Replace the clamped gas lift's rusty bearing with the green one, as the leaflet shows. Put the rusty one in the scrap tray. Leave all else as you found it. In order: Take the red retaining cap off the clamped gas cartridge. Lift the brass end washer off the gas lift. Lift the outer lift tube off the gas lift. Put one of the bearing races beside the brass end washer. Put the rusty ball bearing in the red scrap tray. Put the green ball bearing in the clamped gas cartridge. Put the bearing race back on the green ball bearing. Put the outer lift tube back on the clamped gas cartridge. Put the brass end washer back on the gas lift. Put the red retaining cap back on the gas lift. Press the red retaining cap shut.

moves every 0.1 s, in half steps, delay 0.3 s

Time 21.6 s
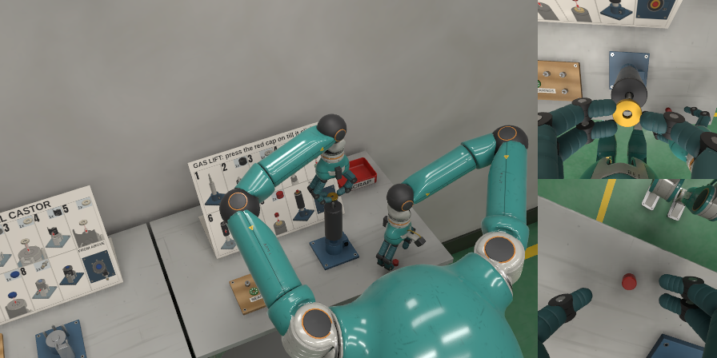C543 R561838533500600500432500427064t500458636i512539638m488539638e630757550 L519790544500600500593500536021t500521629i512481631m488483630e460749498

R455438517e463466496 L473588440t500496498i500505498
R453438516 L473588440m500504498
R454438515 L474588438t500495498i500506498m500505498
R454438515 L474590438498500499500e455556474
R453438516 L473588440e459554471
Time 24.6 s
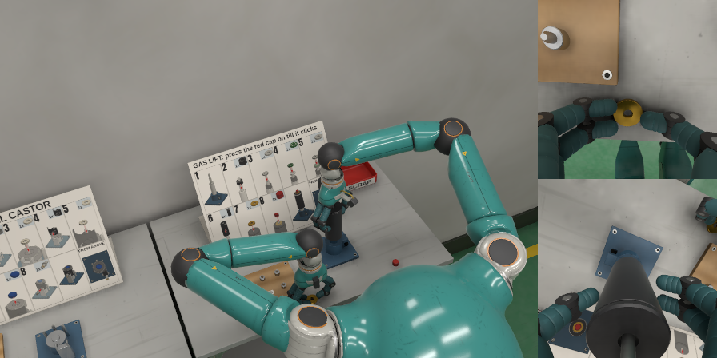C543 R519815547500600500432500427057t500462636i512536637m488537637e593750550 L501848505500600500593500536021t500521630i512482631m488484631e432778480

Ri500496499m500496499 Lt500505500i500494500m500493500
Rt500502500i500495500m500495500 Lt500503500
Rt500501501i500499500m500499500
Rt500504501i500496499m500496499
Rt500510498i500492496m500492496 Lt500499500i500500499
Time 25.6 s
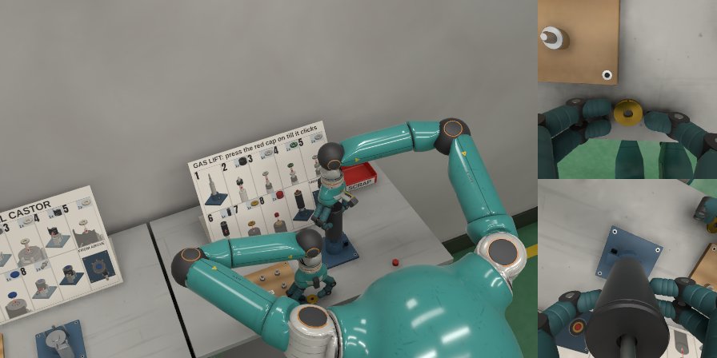C543 R519815547500600500432500427042t500469631i512529630m488528630e593749550 L501848505500600500593500536031t500525629i512477630m488477631e432778480

R500408500i500486495m500486495 L502468501
R500408500 L502462504
R498410499 L506458510
R498412499501500498500 L508458521
R512424503 L512456530e516472516
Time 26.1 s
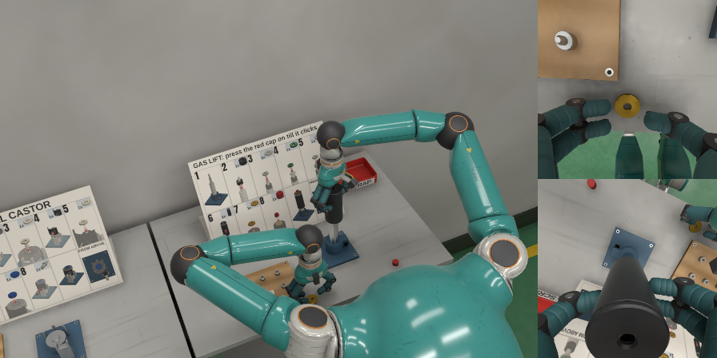C543 R519793547500600500432500427041t500469630i512528631m488527631e594741546 L502842505500600500593500536031t500525629i512477630m488477631e432774480

R538450511 L515454537e518472520
R562484518e561492503 L520450542e522474525
R580520522 L521448543e525476524
R581550520 L521448543e525474524
R574578520 L518454541e526478522
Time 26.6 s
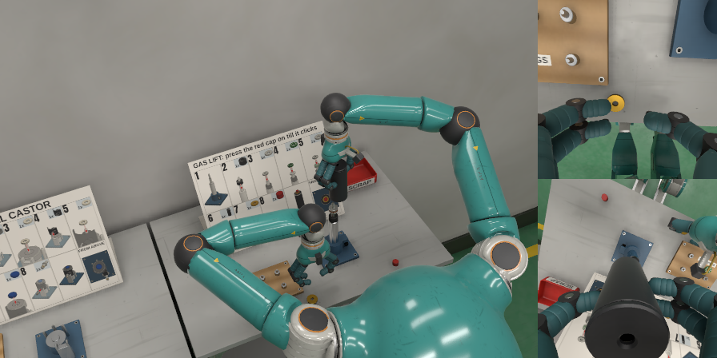C543 R524778549501600500432501427041t500469630i512528631m488527631e595736543 L504831512500600500593500536031t500525629i512477630m488477631e435768483

R564580517 L517448542
R561582515 L518448541
R562582513 L520448542
R562584513 L518450543
R561584515 L518452543
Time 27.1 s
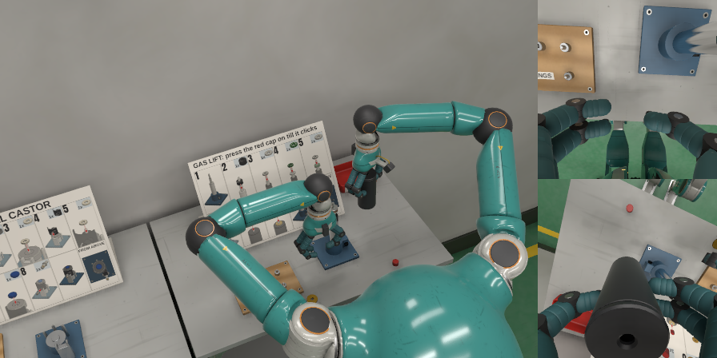C543 R545797555500600501432501427041t500469630i512528631m488527631e620744548 L510815525500600499593500536031t500525629i512477630m488477631e444761490

R561584515 L520452544
R556578515e550530495 L521454547
R548568512e539522493 L521458547
R533558508 L521462547502500501500
R517550503 L518470543
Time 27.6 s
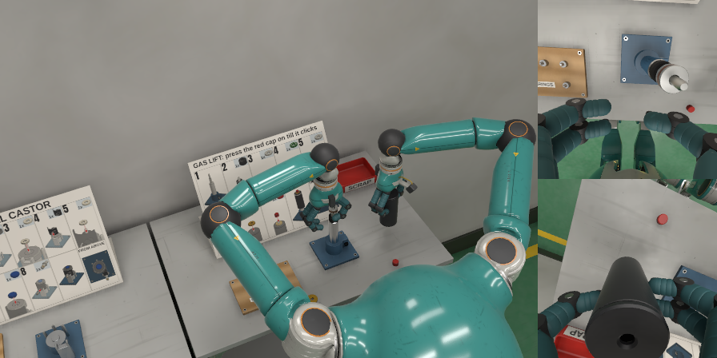C543 R562820559501600500432501427041t500469630i512528631m488527631e635754548 L516802537500600499593500536031t500525629i512477630m488477631e454755497

R506536501 L515486534
R501524498 L508514518
R498514499 L503530506
L500530500
L500524500
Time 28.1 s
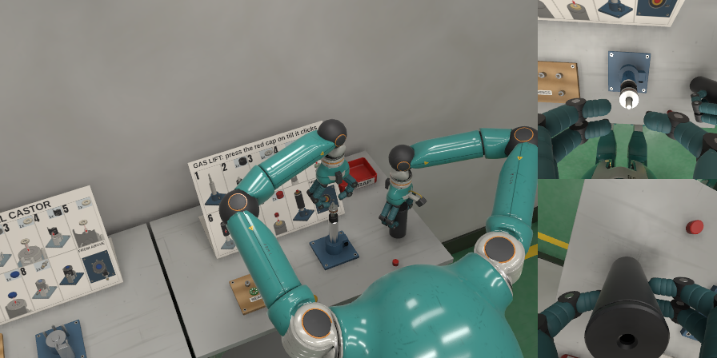C543 R566833560501600500432501427041t500469630i512528631m488527631e638759548 L520797547500600500593500536031t500525629i512477630m488477631e463754501

L500518500
L500512500
hold
hold
hold
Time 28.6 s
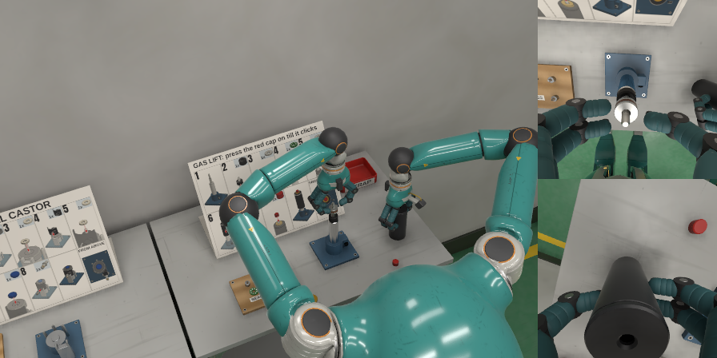C543 R566834560501600500432501427041t500469630i512528631m488527631e638759548 L520803547500600500593500536031t500525629i512477630m488477631e462757502

R500500500t500508497i500493498m500493498 Lt500495500i500505500m500506499
Rt500500499i500499500m500499500
Rt500498500i500501500m500501500
Rt500498500i500503500m500503500 Lt500497500i500505500m500505500
Rt500497502i500504500m500504500 Li500505500m500505500
Rt500496504i500508506m500509506 Lt500497500i500505500m500505500
Rt500495506 Lt500497500i500499500m500505500
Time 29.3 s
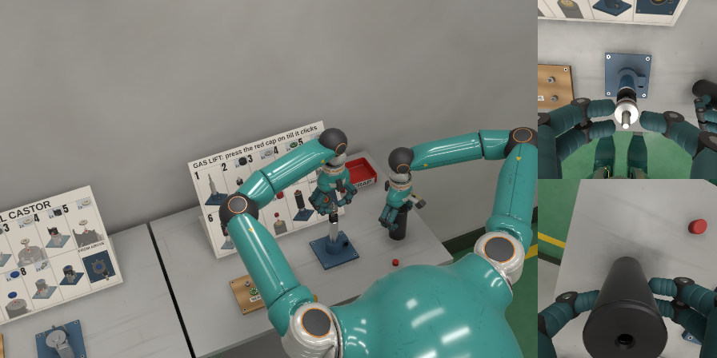C543 R566834560500600500432501427045t500466630i512528631m488528631e638759548 L520803547500600500593500536021t500520629i512481630m488482630e462757502

Rt500499503 Lt500501500i500501500m500501500
Rt500501501m500501501 Lt500499499i500502499m500502499
L500502500t500497498i500504499m500503498
R500488500 L500490500t500498498m500502498
R500464500t500500501 L502468501t500497498m500503498
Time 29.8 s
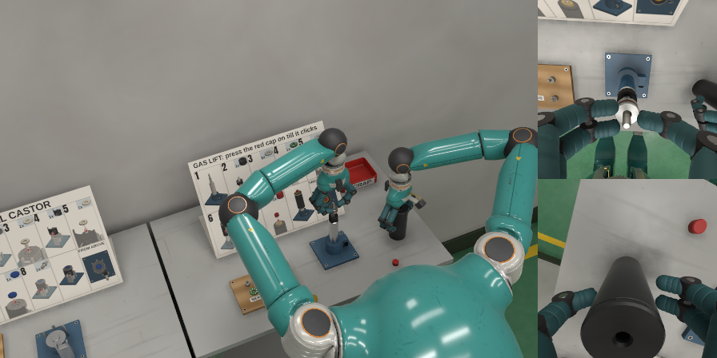C543 R566834560501600501432501427059t500461635i512537637m488537637e638759548 L520803547500600500593500536016t500518630i512484631m488486631e462757502

R500444500 L502450501i500503498
R500434500 L500442500i500504498
R494434499 L491460488t500496498
R480438495e483472497 L478498471
R455442490e462470505 L463534453e446510470
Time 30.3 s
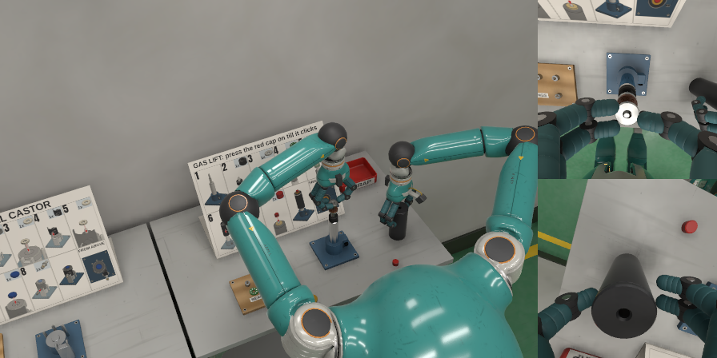C543 R566825560500600501432501427057t500463636i512537637m488537637e639756547 L520796547500600500593500536016t500518629i512484631m488486631e463752501

R431442483e437470512 L455554443e434518463
R415442478e423470513 L452564439
R413444479e416470508 L452568437
R411444478 L452568437
R411444478 L454568436i500505497
